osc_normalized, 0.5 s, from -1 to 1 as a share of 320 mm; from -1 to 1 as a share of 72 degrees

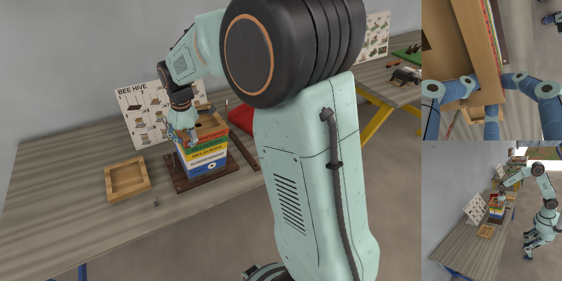R 483 -19 1014, 3 -3 -100, -61 79 -5, 23, tips 0 -20 145, 17 9 145, -17 9 145. Base. Camera 41 167 1521, 57 -37 -74, -54 -84 0

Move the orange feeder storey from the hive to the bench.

[-0.005, 0.017, 0.263, -0.057, -0.044, 0.001, 0.90, 0.000, 0.028, -0.018, -0.024, -0.013, -0.027, 0.027, -0.015, -0.024, 0.000, 0.000, 0.000]
